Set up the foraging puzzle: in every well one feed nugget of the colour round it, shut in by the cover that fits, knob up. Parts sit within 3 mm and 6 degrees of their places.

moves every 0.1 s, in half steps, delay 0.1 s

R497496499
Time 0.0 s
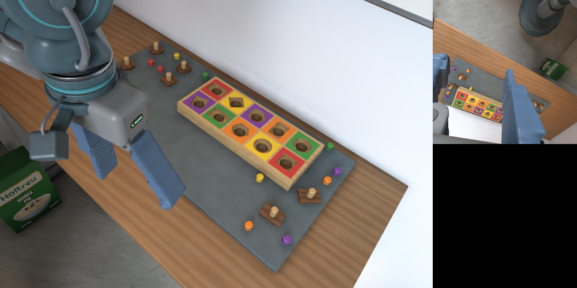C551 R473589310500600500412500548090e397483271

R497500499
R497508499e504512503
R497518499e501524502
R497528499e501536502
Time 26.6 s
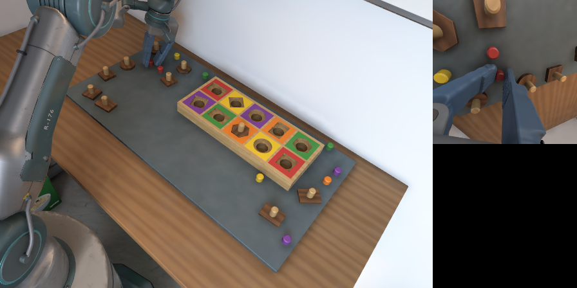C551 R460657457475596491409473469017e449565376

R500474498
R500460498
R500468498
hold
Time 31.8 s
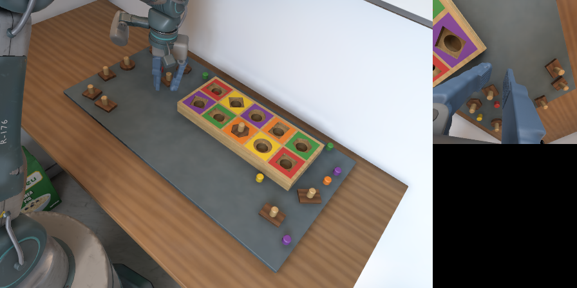C551 R470645416491600500400491502026e442534341

R398496481500500496500
R399498480500500496500
R399498482500500494500
R403502481500500494500
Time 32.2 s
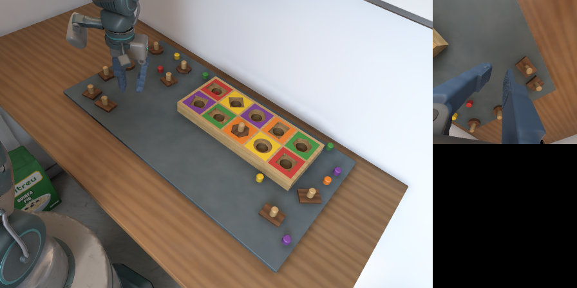C551 R447645412496600500400496502026e432530335

R425512485500500496500
R452520489500500496500
R478516495
R492506496
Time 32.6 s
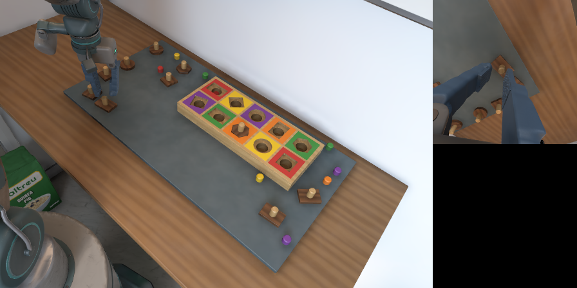C551 R436648410500600499400500502026e427529334

hold
hold
hold
hold
R502496498
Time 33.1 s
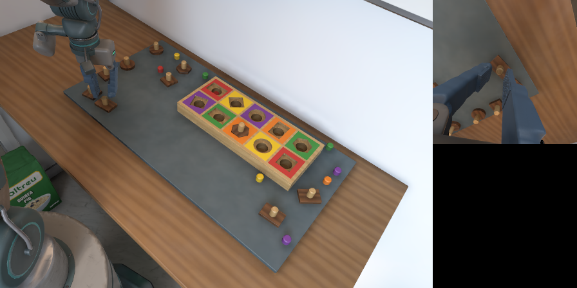C551 R436649410500600499400500502026e427529334

R504496498
hold
hold
hold
R500520496
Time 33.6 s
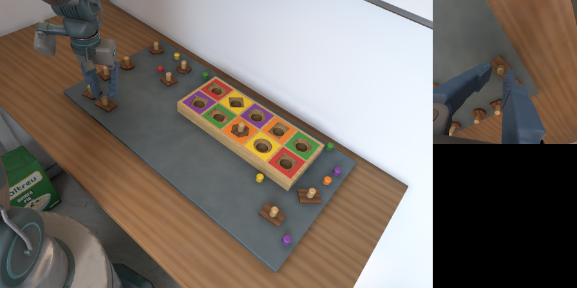C551 R436648410500600499400500502026e427529334

R502538496
R502536498
R502520498
R502506496
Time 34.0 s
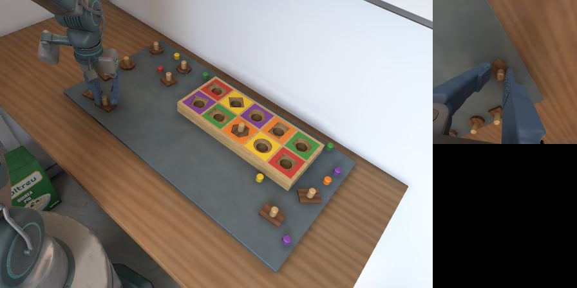C551 R436656410500600499400500502026e428531338

hold
hold
R500498498502500500486
hold
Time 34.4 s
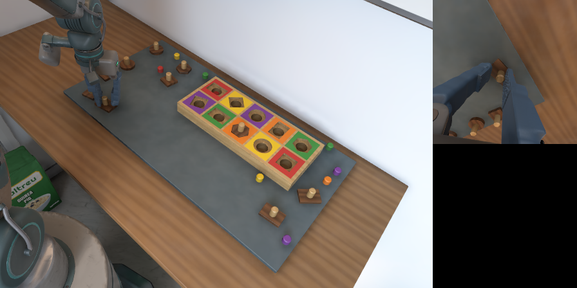C551 R436656410500600500400500502026e428531338

R500498498500500500500
hold
R500494500
R500476498
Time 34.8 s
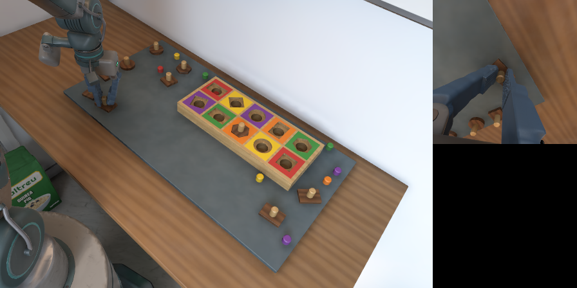C551 R436656410500600499400500502015e428531338

R500460498
R500468496
R502488498
hold
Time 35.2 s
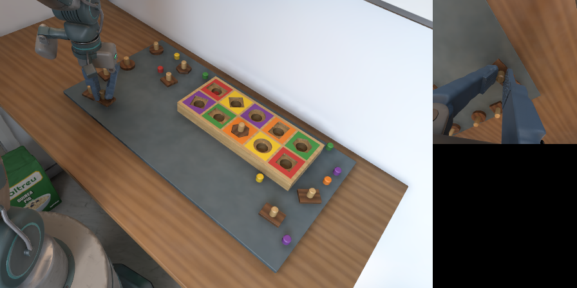C551 R436650410500600500400500502015e427529334

R500498498
hold
hold
R518472502500502500500
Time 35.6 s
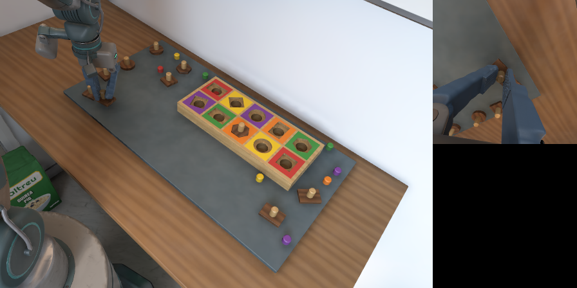C551 R436650410500600499400500502015e427529334

R540450507500504500500
R568452510500506500500
R590470513500506500500
R601486515500506500500
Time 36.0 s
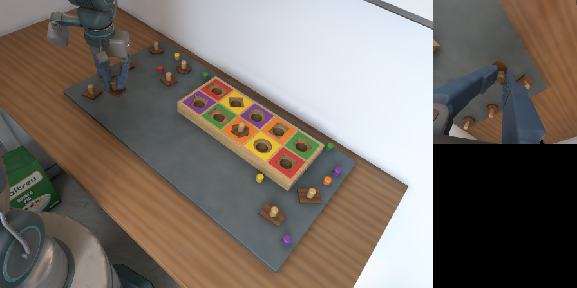C551 R450642412499600500400499506015e431529333

R603494518500504500500
R604498519500504500500
R606498516500506498500
R604498517502506498500
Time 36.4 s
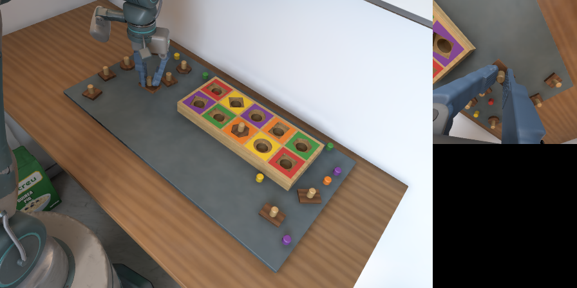C551 R473641417498600499400499510015e441533339

R602498517502504498500
R603500516500504498500
R605500517500506498500
R603500517502506498500
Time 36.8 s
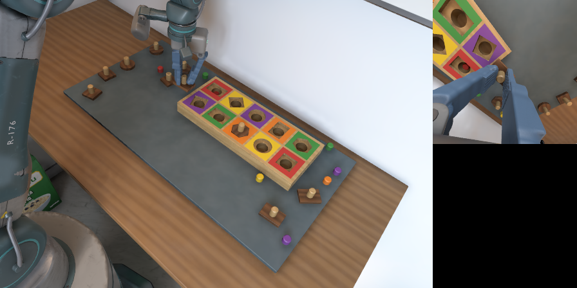C551 R495641421498600500401498513015e452539346

R597504516502506498500
R573516511
R546528507500504500500
R519518503
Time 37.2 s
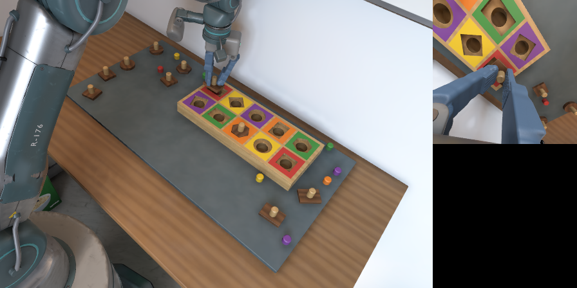C551 R511644423498600500401498516015e460545350

R504504501
hold
R498498498
hold
